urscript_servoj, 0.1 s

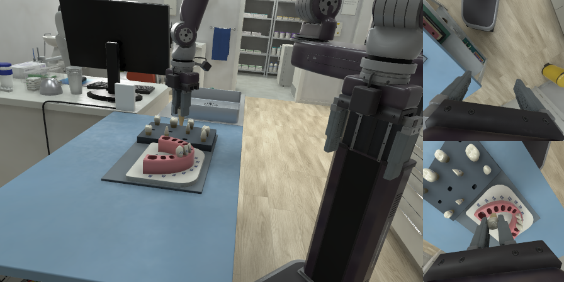R joints 19 51 14 96 -1 19 -34, 440 -323 164, -1 0 -100, -27 96 0, 22. L joints 7 26 27 103 0 24 -6, 419 230 250, 0 0 -100, 0 100 0, 94. Torso joints 926. Base. Camera 873 443 439, -54 -75 -39, -82 56 8
servoj([0.3366, 0.8914, 0.2470, 1.6747, -0.0229, 0.3350, -0.5896]) # right
rq_move(194) # right
servoj([0.1144, 0.4620, 0.4672, 1.7992, -0.0016, 0.4130, -0.1129]) # left
rq_move(0) # left
set_torso([0.926])
set_base([0.000, 0.000, 0.0000])

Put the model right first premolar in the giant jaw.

servoj([0.2284, 0.9351, 0.2186, 1.5972, 0.0064, 0.3907, -0.3431]) # right
rq_move(255) # right
servoj([0.1151, 0.4610, 0.4677, 1.8004, 0.0006, 0.4124, -0.1157]) # left
